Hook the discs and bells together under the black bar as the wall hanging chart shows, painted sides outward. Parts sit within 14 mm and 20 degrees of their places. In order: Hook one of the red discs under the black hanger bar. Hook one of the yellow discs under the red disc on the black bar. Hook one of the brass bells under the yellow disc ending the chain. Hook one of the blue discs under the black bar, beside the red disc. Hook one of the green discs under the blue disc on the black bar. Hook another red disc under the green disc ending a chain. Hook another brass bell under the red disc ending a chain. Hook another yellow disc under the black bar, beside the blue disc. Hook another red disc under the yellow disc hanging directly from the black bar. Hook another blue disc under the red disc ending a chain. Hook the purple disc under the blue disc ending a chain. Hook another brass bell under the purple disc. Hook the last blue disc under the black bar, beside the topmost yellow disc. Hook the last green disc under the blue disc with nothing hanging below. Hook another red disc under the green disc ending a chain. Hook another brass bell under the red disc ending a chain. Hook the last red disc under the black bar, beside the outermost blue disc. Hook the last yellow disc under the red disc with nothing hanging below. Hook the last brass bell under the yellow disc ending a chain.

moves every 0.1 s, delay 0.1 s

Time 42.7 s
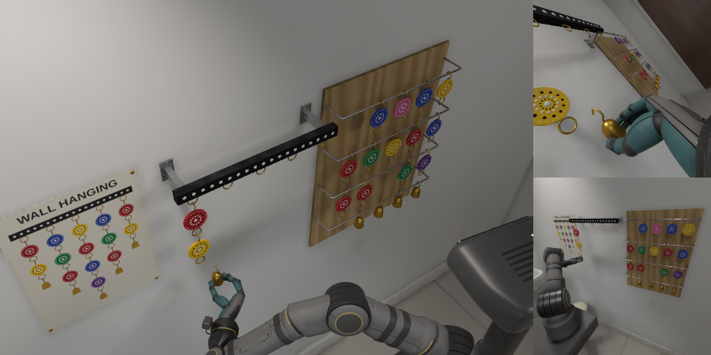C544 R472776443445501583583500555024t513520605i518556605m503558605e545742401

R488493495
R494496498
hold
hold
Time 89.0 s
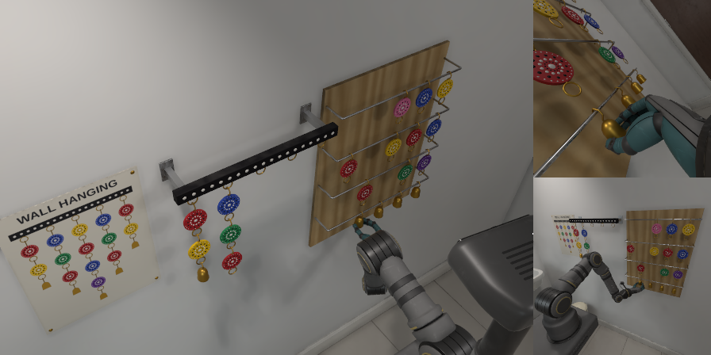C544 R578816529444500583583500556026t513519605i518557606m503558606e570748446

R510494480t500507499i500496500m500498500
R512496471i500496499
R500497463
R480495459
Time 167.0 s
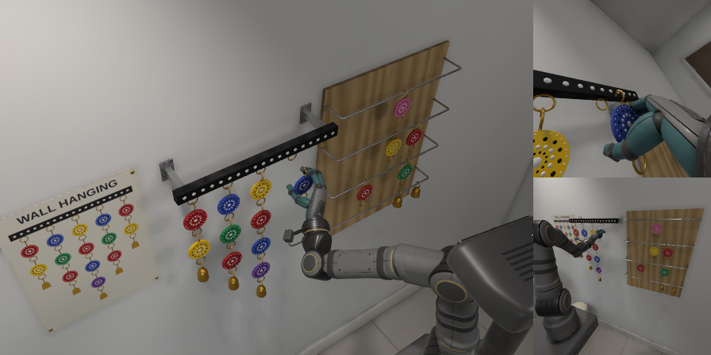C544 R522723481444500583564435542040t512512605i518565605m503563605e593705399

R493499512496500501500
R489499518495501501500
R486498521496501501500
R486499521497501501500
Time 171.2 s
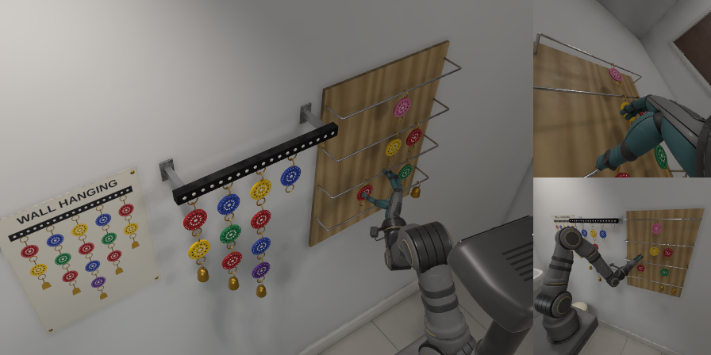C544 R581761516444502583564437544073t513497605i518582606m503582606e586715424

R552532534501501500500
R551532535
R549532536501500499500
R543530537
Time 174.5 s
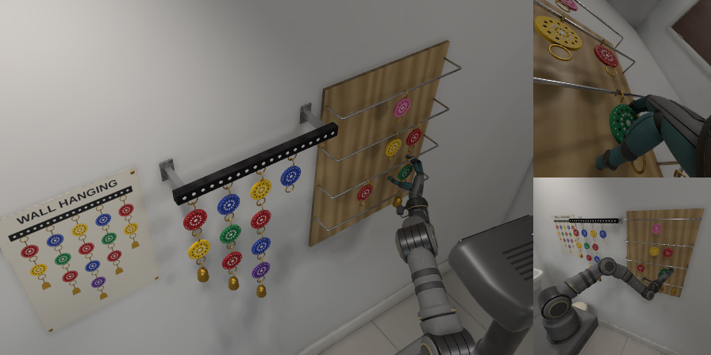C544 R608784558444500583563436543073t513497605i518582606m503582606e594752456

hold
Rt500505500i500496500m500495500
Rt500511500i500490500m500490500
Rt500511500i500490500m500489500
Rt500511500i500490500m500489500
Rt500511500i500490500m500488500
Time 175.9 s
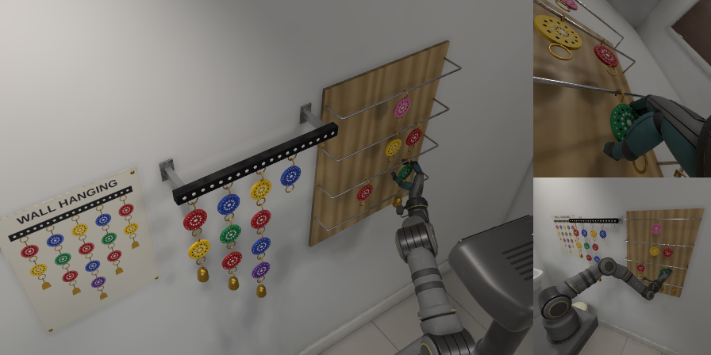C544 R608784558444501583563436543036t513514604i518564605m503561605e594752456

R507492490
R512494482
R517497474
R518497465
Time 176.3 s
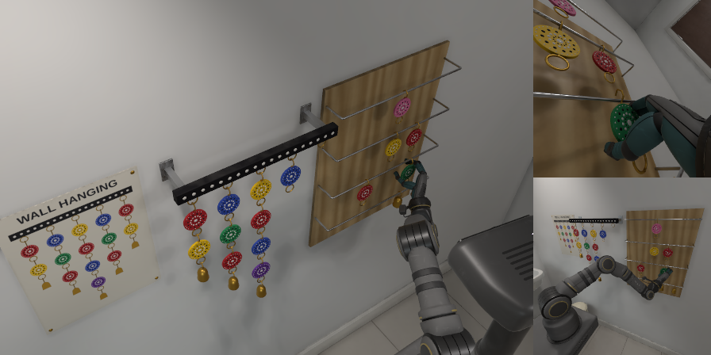C544 R610782554444501583563436543036t512514604i518564605m503561605e595747454

R515496457
R500492453e491475487
R478487455e482470481
R458483458e475466475
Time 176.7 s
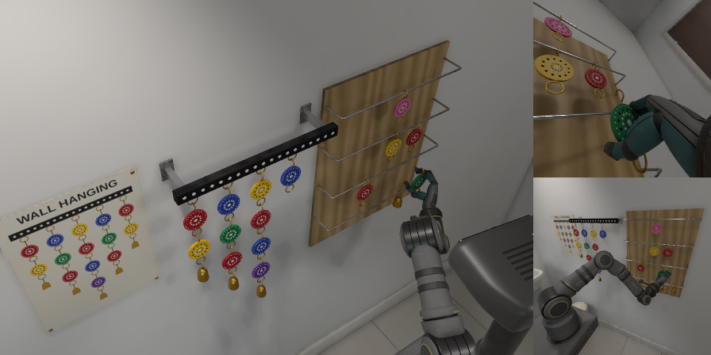C544 R614780540445501583564436543036t512514604i518564605m503561605e592739450

R446481460
R442481461
R440481462
R440480462
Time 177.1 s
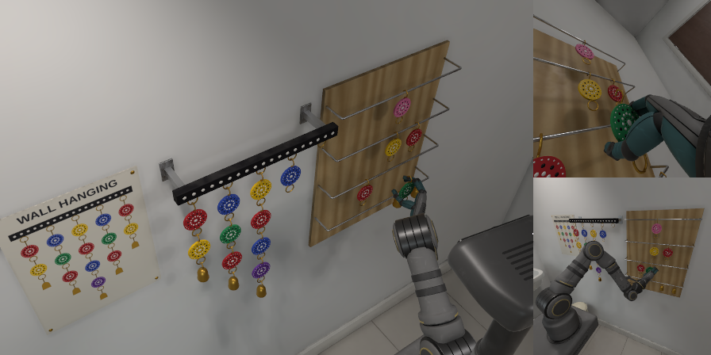C544 R597774527445501583564436543036t512514604i518564605m503561605e585727439

R440480462
R441480462
R441481462t502503500
R441481462
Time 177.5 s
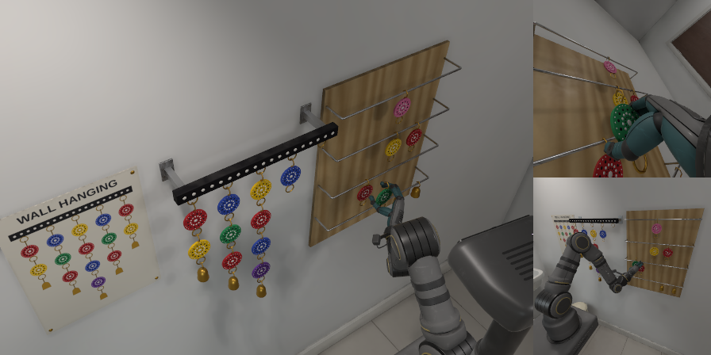C544 R578768514445501583564436543036t512514604i518564605m503561605e582717426

R441481463
R441480463
R441480463
R442481463
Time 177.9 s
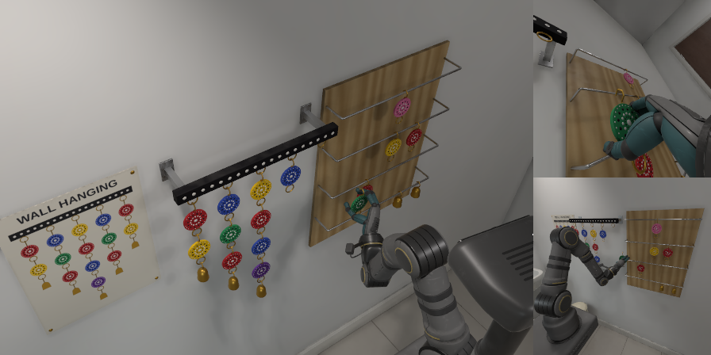C544 R558761501445501583564436543036t514514604i518564605m503561605e582711415

R442481463
R443481466
R445482470t499503500
R450484476
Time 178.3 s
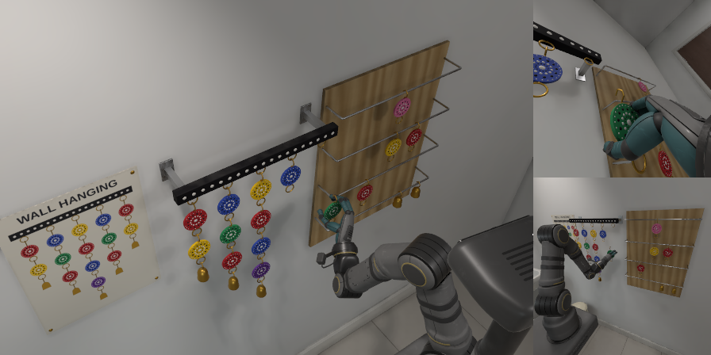C544 R539755488445501583564436543036t514514604i518564605m503561605e581709408

R457487483
R467490489
R476492493
R485495496
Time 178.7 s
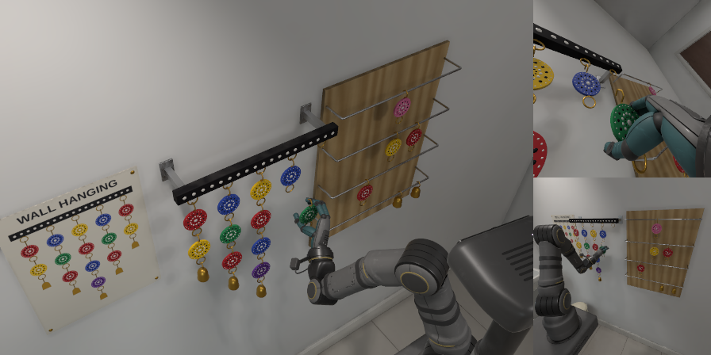C544 R526751482445501583564436543036t513514604i518564605m503561605e579710407

hold
hold
hold
hold
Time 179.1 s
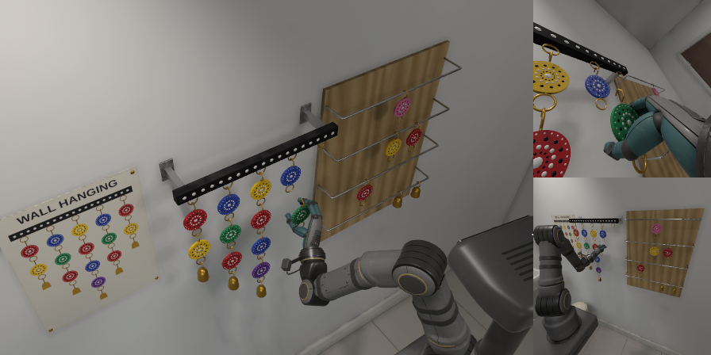C544 R522750481444500583563436543036t513514604i518564605m503561605e578710407

hold
hold
R502500502
hold
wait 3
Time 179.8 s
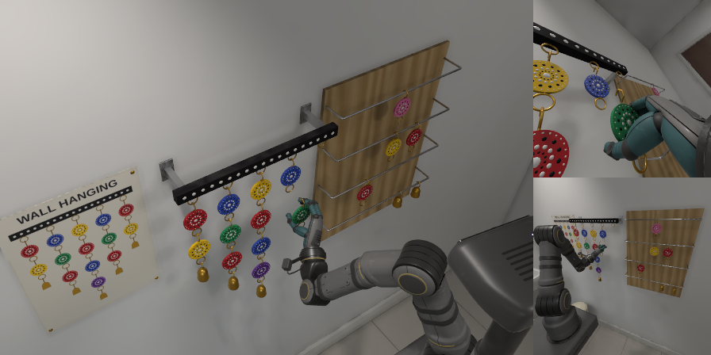C544 R522750481444500583563436543036t513514604i518564605m503561605e578710407

R497499505
R492499511499501501500
R487499517
R484499521498501501500
R485498521
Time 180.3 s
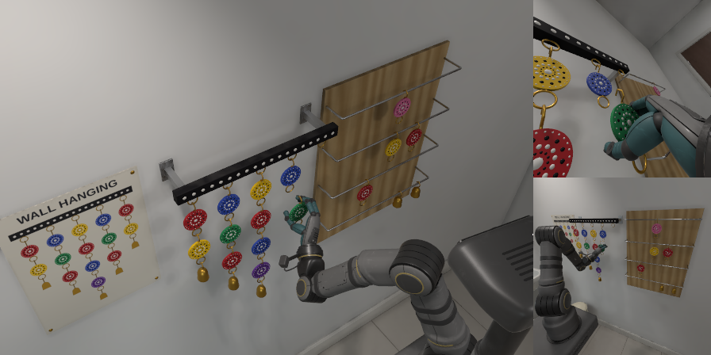C544 R519750485445501584564436543036t513514604i518564605m503561605e576712409

R488499518
R492502514
R494505510
R497508506
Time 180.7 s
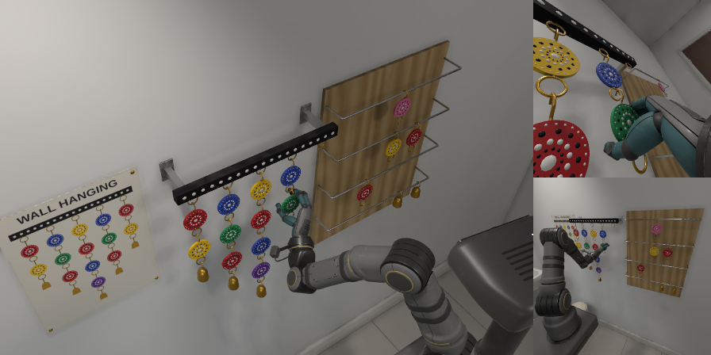C544 R515750491446501584565437543036t513514604i518564605m503561605e573714411

R499508503
hold
hold
hold
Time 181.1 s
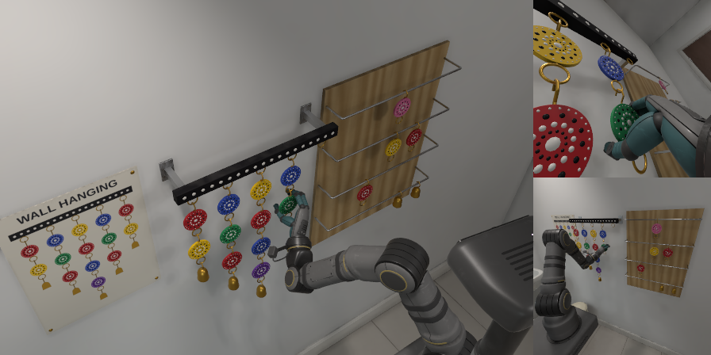C544 R515752492445501584565437543036t513514604i518564605m503561605e571715412

hold
R501501501t501501500i500499500
R501502501t499500500i500499500
Rt500499500i500501500m500501500
Rt500498500i500502500m500502500
Rt500498500i500503500m500503500
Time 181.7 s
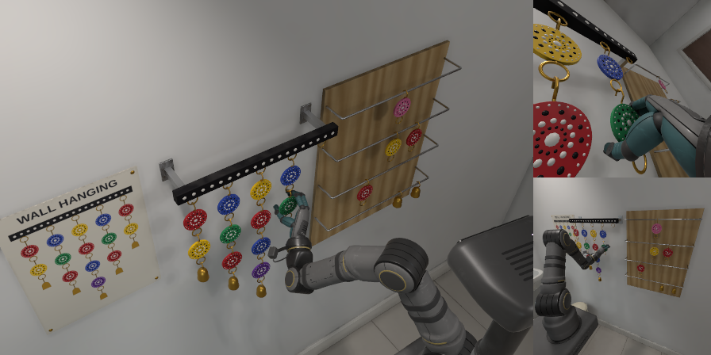C544 R515753492445501584565437543037t512513604i518564605m503561605e571716412

R501500499t500497500i500503500m500504500
R505500494t500491500i500509500m500511500
R510499487t500487500i500514500m500516500
R517498478t500488500i499513500m500515500
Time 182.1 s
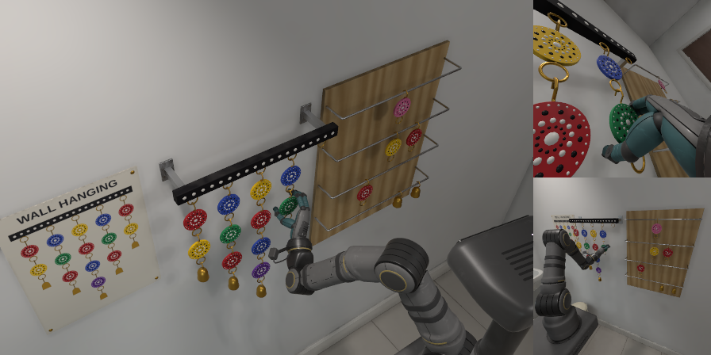C544 R516753490445502584565437543056t512505604i518574605m503572605e572715411

R523499472m500510500
R532504476
R540510487
R547517506
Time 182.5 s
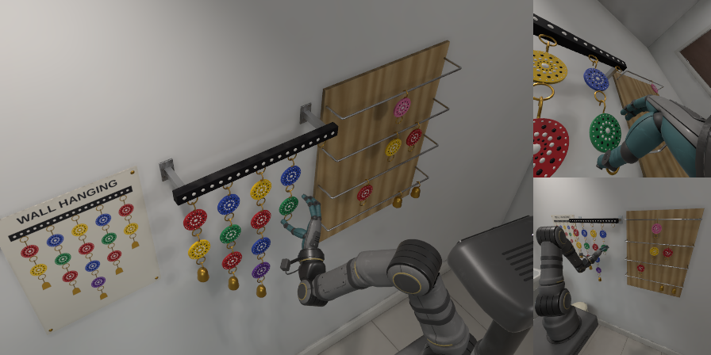C544 R524753482445502584564437544072t512497604i517582605m503581605e576712408

R551523521
R553527531
R554528534500500500500
R554528535e492513525
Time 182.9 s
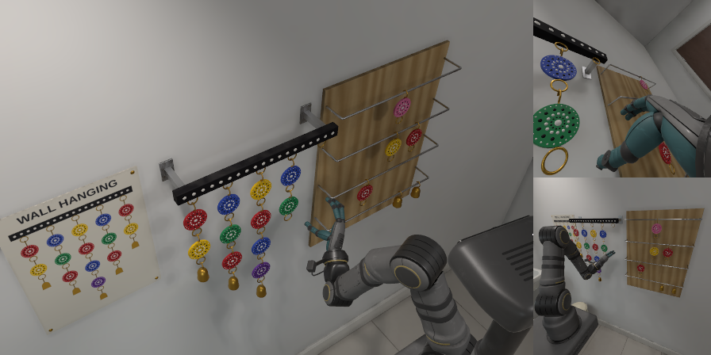C544 R540761489445501584564437543072t512497604i517582605m503581605e578711411

R554528535501500500500
R553528535
R553528535
R552528536
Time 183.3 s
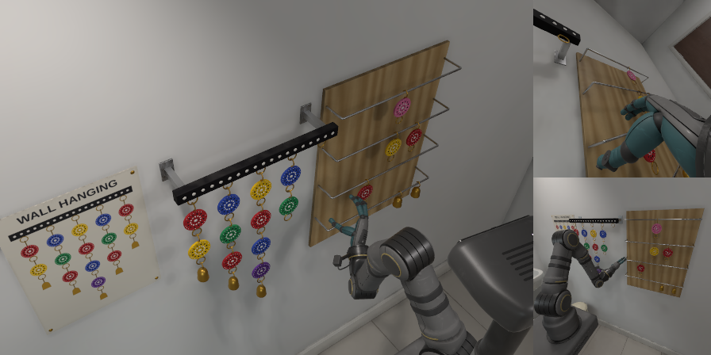C544 R560771502445500583564436543072t512497604i517582605m503581605e575718423

R551528537500500500500
R544526538
R537523538500500499500
R528518535
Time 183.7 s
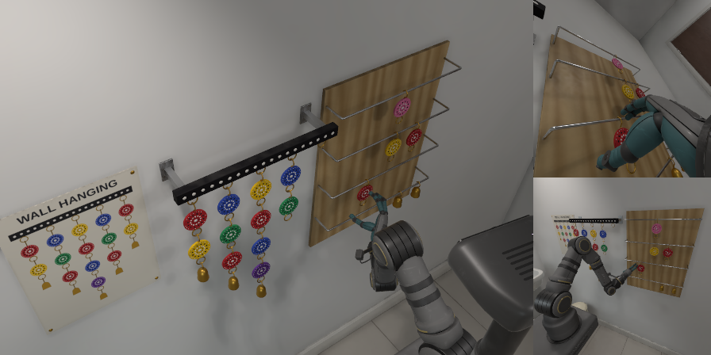C544 R573779513445500583564436543072t512497604i517582605m503581605e575726433

R521515531
R514511523500500500500
R509507516
R505504509
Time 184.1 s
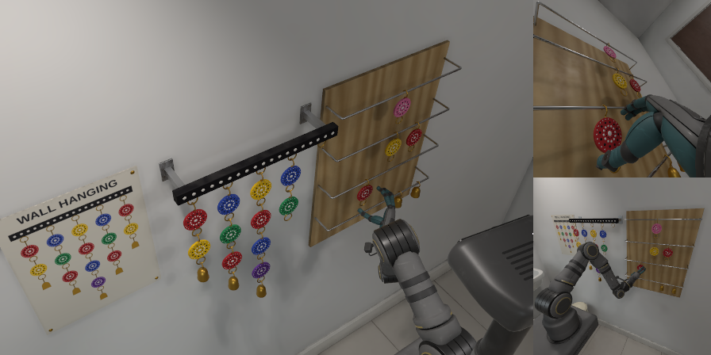C544 R580784523444500583564436543072t512497604i517582605m503581605e576734441

hold
hold
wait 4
R499499500
hold
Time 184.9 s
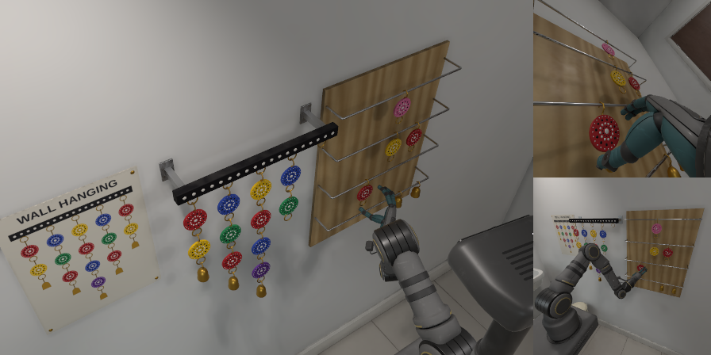C544 R581785525444500583564436543072t512497604i517582605m503581605e577735443

hold
hold
R497500504
R494500509
R490499516
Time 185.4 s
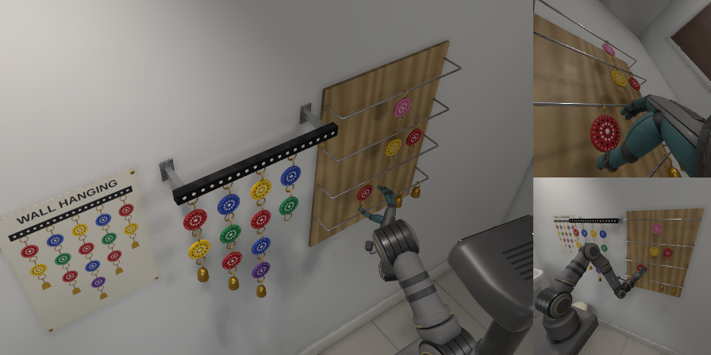C544 R581785525444500583564436543072t512497604i517582605m503581605e577735442

R487499520
R487499521
R488499520
R491499516
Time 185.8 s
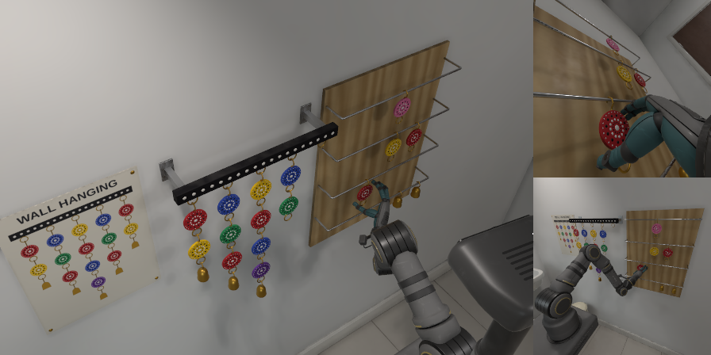C544 R576785531444500583564436543072t512497604i517582605m503581605e576738444

R493499511
R496500506
R498500503
hold
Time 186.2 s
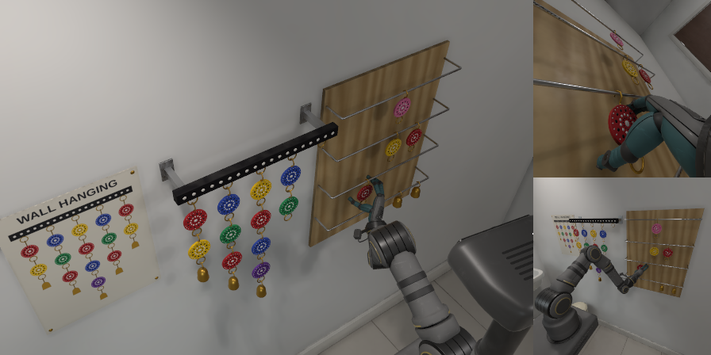C544 R574785535444500583564436542072t512497604i517582605m503581605e576738444

hold
hold
Rt500507500i500493500m500494500
Rt500513500i500487500m500489500
Rt500513500i500486500m500488500
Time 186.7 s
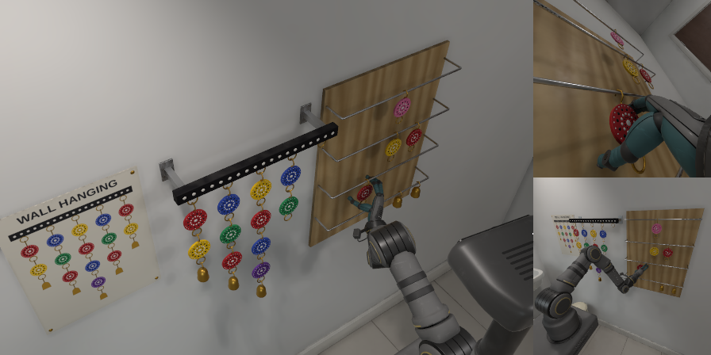C544 R574785535444500583564436543061t512503604i517575605m503576605e576739444

Rt500513500i500487500m500488500
Rt500512500i500487500m500488500
Rt500511500i500488500m500488500
Rt500497500i500502500m500488500
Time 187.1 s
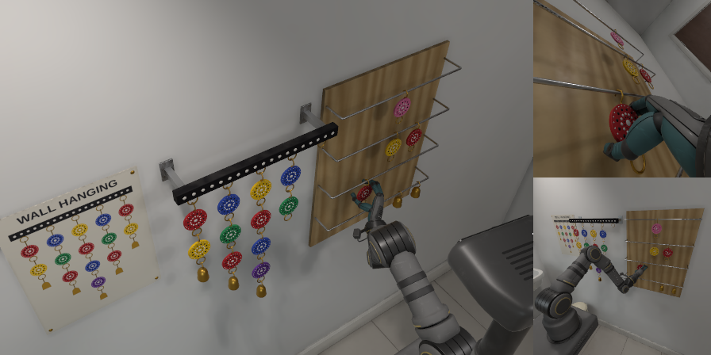C544 R574785535444500583564436543038t512513604i517564605m503563605e576739444

Rt501501500i500499500m500502500
Rt501503500i500498500m500505500
Rt501507500i500495500m500504500
R500497500
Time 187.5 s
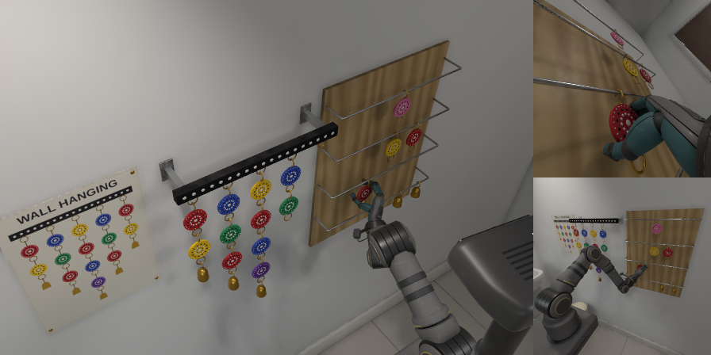C544 R574785535444500583564436543038t513512605i518565605m503562605e576739444

R500493500
R502491497
R506491492
R511494484
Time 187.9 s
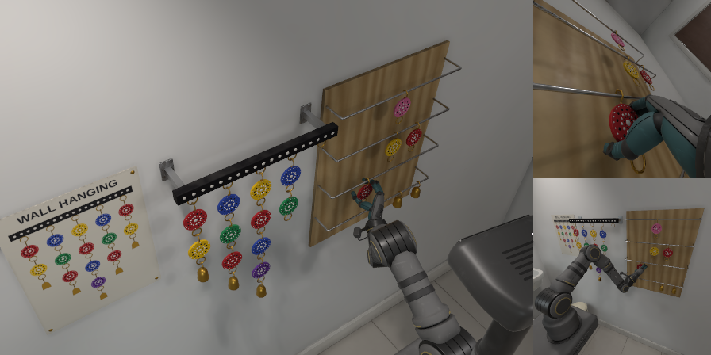C544 R574782534444500583564436543037t513513605i518564605m503561605e576736443

R516496477
R518498470e500489492
R519499463
R507499458
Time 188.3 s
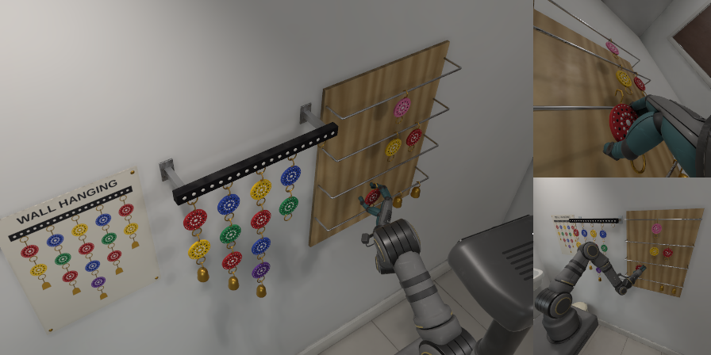C544 R580781525444500583564436543037t513513605i518564605m503561605e577732440

R487498456
R467496457
R452496460
R445495462
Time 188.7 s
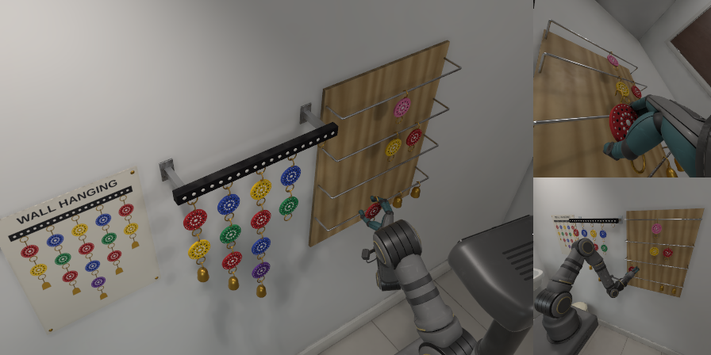C544 R575781512445500583564436543037t513513605i518564605m503561605e575728436

R443496463
R443496463
R443496463
R443495463
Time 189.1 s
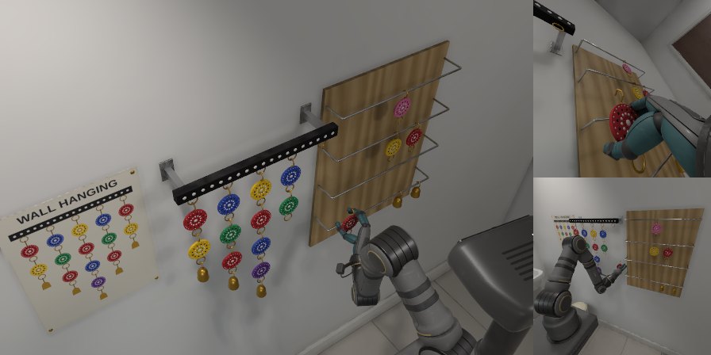C544 R554779498445500583564436542037t513513605i518564605m503561605e570724426

R443495464
R445495468
R448495473
R453496479
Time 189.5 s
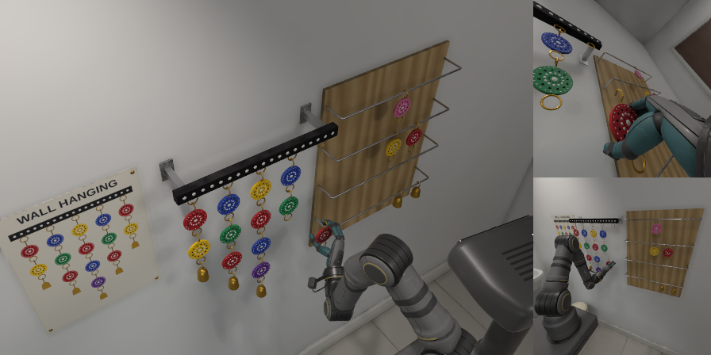C544 R535778486445500583564436542037t513513605i518564605m503561605e565723420

R460496485
R469497490
R478498493
R487498496
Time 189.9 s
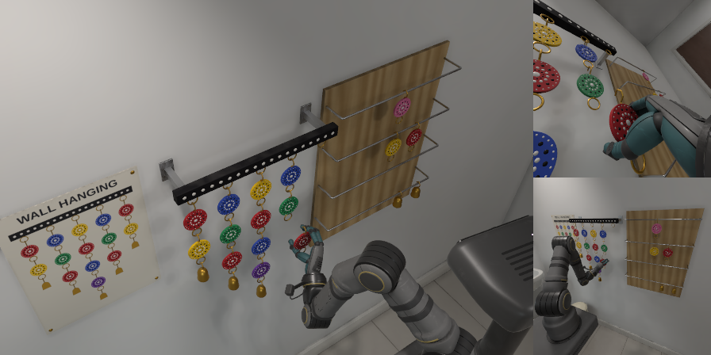C544 R524777482445500583564436542037t513513605i518564605m503561605e563724417

hold
R498499500
hold
hold
hold
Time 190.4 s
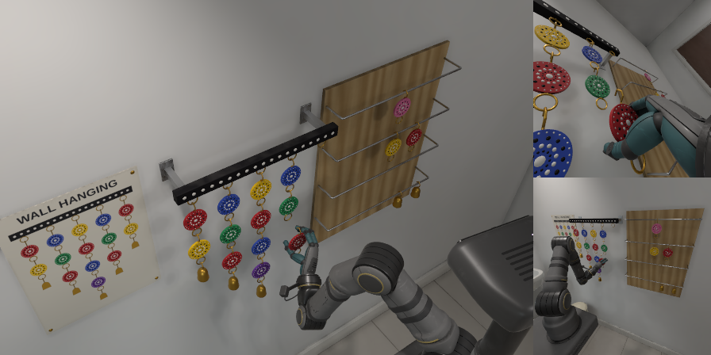C544 R522776481444500583564436543037t513513605i518564605m503561605e562725417

hold
hold
R501500501
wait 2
R498499506
R494499511
R490498518499500500500
R487499521
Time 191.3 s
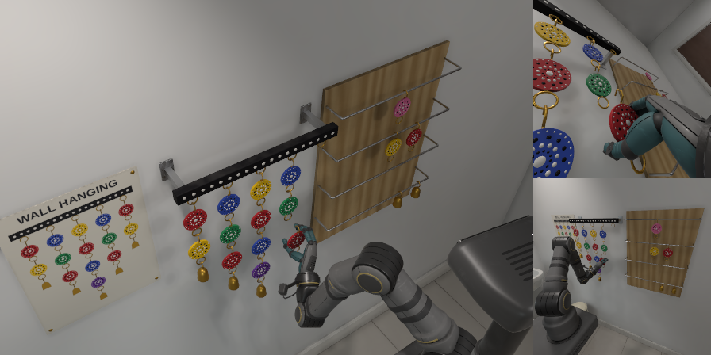C544 R520776483445500583564436542037t513513605i518564605m503561605e561725417

R487499521
R489500518
R493502514
R495505510
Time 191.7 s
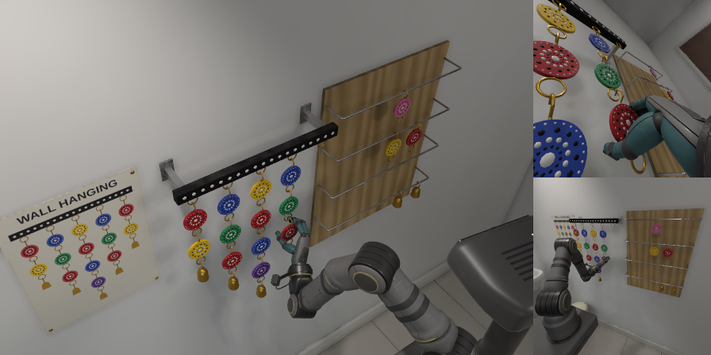C544 R516776489445500583564436543037t513513605i518564605m503561605e560727419

R497507506
R499508502
hold
R501503500
